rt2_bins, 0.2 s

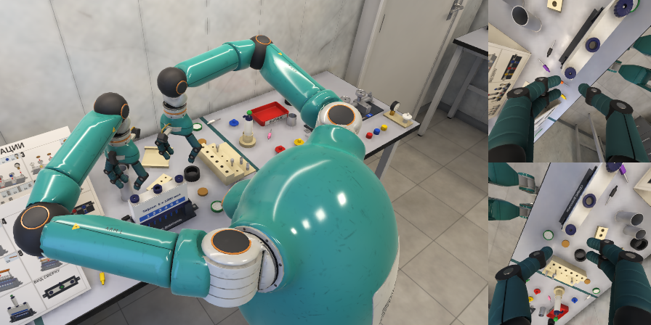R 403 -47 243, 0 0 -100, 96 26 0, 52, tips 0 -35 145, 12 34 147, -12 34 147. L 452 102 226, 0 1 -100, -97 -25 0, 26, tips 0 22 146, 12 -21 147, -12 -21 147. Base. Camera -146 509 924, 38 -63 -67, -84 -55 4

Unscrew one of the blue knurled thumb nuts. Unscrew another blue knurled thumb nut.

0 128 136 119 128 128 125 150 128 128 128 128 128 128 128 128 128 128 128 128 128 128 128 202 128 128 128 128 128 128 128 128 128 128 128 128
